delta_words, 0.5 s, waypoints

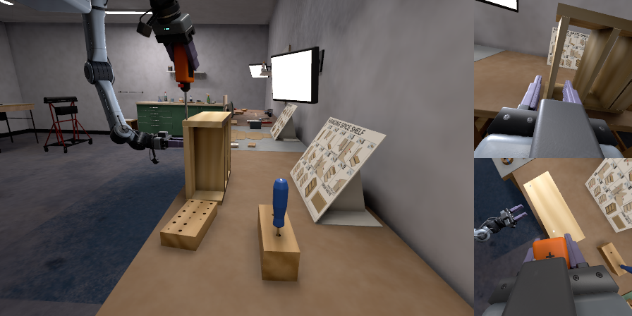R -148 -70 724, 21 82 53, 93 0 -37, 46. L -229 229 1007, 100 1 -6, -6 0 -100, 45. Base. Camera 1227, 1 28 96, 100 -2 0

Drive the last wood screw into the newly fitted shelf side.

R right 5 up 20 away 15 cw 2 close 10 L left 1 up 1 B500500500
